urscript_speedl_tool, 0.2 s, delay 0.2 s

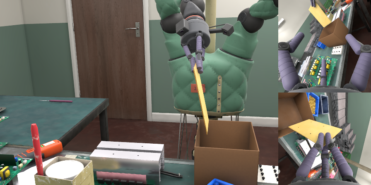R 148 162 808, -7 63 -77, 20 -75 -63, 6. L 488 244 906, -95 7 -30, -26 34 90, 102. Camera 1236, -1 27 96, 100 4 0

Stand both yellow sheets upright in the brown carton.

speedl(in_tool([-0.002, 0.002, 0.000, 0.02, 0.00, 0.00]), a=5) # right
rq_move(254) # right
speedl(in_tool([0.000, 0.000, -0.001, 0.00, 0.00, 0.00]), a=5) # left
rq_move(0) # left
